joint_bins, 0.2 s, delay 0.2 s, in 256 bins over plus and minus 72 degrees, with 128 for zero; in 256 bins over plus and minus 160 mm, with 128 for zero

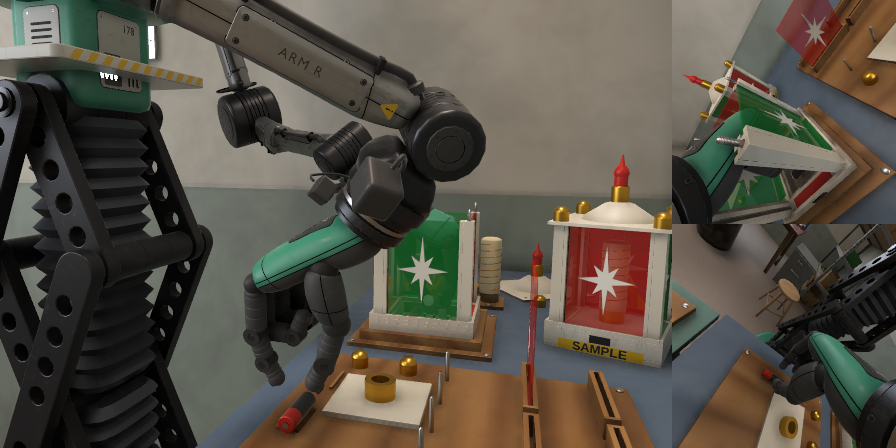R joints 47 31 -76 60 84 -97 -155, 360 -217 852, -3 9 -100, -100 0 3, 8, tips 15 30 124, 15 63 125, 6 43 74, -10 40 66, -21 39 60. L joints 7 16 -44 90 -19 -57 40, 433 76 849, 12 20 -97, -98 19 -8, 2, tips 14 -35 124, 16 -60 126, 7 -45 63, -10 -43 57, -22 -41 51. Torso joints 451. Base. Camera 523 -604 1028, -31 94 -13, 95 31 0

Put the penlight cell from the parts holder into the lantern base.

128 127 128 125 128 129 127 22 128 128 128 128 128 128 128 128 128 128 128 128 128 128 128 128 128 128 128 128 128 128 0 128 128 128 128 128 128 128 128 128 128 128 128 128 128 128 128 128 128 128
